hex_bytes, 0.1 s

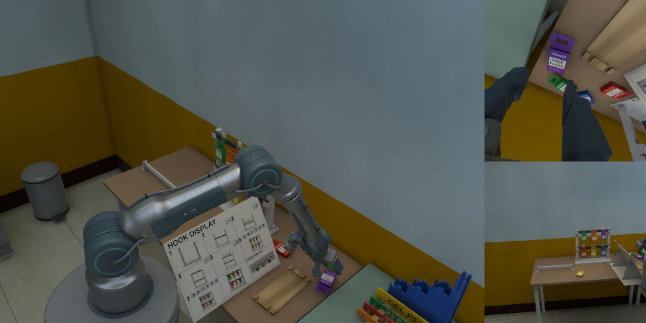R 296 1126 1054, 23 87 43, -87 -2 50, 62. Base. Camera 1240, 0 55 84, 100 -1 0

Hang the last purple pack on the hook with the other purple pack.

80D7F388B80080080050E800800800
